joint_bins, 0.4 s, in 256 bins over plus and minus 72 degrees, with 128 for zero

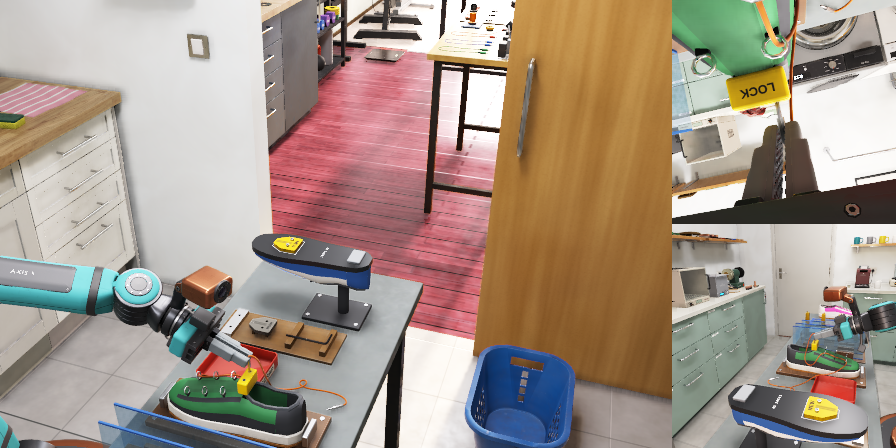R joints -36 -30 133 -66 26 75, 497 212 1009, 91 18 -38, -18 98 1, 5. Camera 1139 -560 1851, -44 75 -50, 86 50 0

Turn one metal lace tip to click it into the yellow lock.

128 128 129 127 128 129 0
